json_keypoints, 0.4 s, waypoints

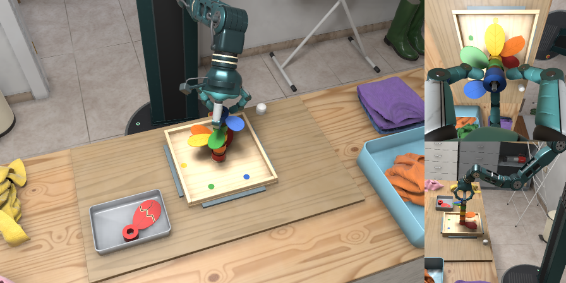R 614 68 210, 1 0 -100, -93 37 -1, 44, tips 0 -30 136, 26 15 136, -26 15 136. Camera 1278 -95 966, -61 13 -78, 18 98 3
{"arm": {"points": [612.6, 67.5, 329.5, 643.7, 55.7, 209.9, 584.6, 79.3, 209.1], "thumb": [0.0, -30.5, 136.0], "index": [25.7, 14.9, 136.1], "middle": [-26.2, 15.1, 135.9]}}

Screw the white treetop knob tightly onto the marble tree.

{"arm": {"points": [611.9, 69.5, 360.3, 643.2, 58.0, 240.7, 583.8, 81.3, 239.9], "thumb": [0.0, -30.4, 136.1], "index": [26.0, 14.9, 136.0], "middle": [-25.9, 15.0, 136.4]}}
